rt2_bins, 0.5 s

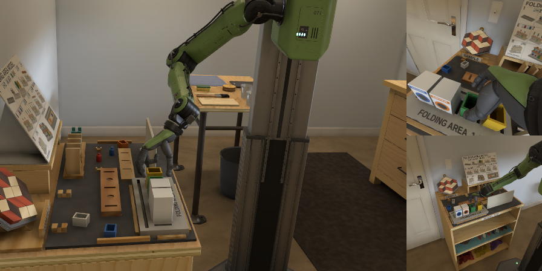R 365 -473 111, 38 10 -92, 18 -98 -3, 61, tips 15 9 125, 24 84 125, 6 85 125, -10 40 66. Base. Camera 1621 -424 701, -94 7 -34, 4 100 8

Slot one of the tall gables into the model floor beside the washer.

0 127 103 133 112 135 158 157 128 137 128 128 118 128 128 118 128 128 128 128 128 128 128
